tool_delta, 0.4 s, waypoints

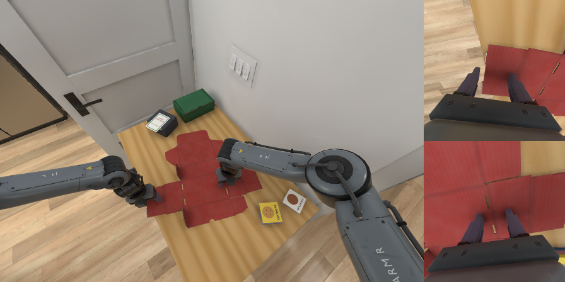R 68 755 298, 0 100 -1, 97 0 24, 50. L -263 751 215, 8 100 2, 97 -8 24, 62. Base. Head 4 55. Camera 770, 0 82 58, 100 0 0

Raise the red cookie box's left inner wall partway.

R500500509500500502500 L499500501500500500500 B500500500 E499500
